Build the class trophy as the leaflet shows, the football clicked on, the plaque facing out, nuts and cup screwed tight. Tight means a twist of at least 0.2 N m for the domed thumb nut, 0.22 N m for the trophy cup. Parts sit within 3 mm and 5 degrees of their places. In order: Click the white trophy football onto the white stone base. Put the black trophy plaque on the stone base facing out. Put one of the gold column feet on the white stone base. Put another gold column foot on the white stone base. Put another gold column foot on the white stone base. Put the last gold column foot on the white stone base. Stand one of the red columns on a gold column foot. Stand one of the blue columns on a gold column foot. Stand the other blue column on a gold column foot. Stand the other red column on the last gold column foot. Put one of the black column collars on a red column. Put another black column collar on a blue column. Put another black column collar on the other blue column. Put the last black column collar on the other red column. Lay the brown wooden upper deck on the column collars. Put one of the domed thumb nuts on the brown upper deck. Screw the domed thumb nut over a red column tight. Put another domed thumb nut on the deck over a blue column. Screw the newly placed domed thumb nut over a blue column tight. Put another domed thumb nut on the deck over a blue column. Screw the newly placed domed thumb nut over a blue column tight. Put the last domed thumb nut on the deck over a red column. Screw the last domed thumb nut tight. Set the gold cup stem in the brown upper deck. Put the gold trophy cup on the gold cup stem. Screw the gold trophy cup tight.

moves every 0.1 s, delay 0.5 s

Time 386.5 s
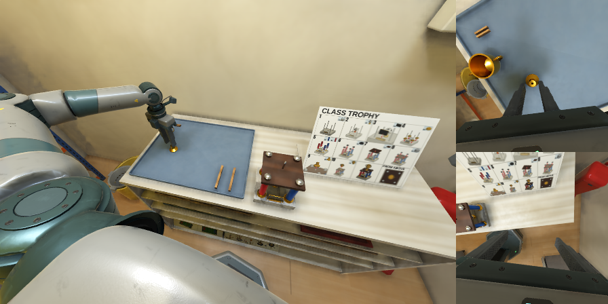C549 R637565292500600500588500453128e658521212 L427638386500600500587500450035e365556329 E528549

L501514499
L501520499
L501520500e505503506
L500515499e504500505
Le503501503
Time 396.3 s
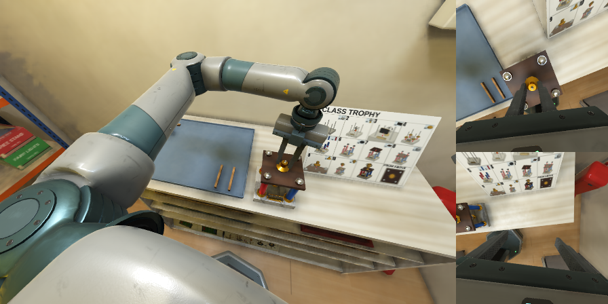C549 R637564291500600500588500453128e657520212 L549605330500600500588500452030e472545366 E528549

L438505536500484500500e430509506
L436511537500483500540e428511502
L436514537500483500540
L436515537500483501532
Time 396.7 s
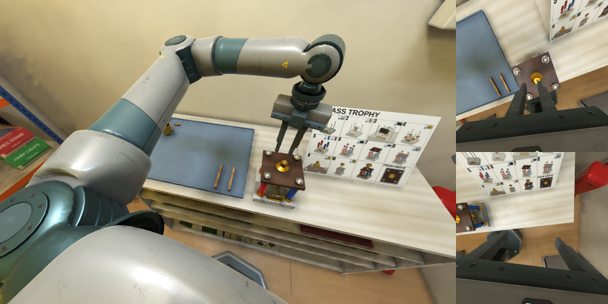C549 R637564291500600500588500453128e657520213 L544591333500600500590500457030e468536367 E528549

L436515538500483501500
L436515538500483501500
L436514538500483500500
L436514538500483500500e435511480
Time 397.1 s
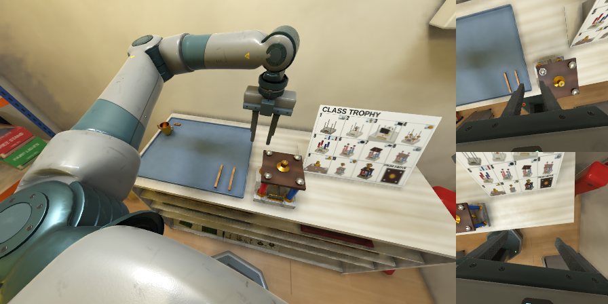C549 R637563291500600500588500453128e657520212 L525592344501600500596499473056e447536368 E528549

L436514538500483500500
L436514538501483501500
L436515537501483501500
L436515538501483501500
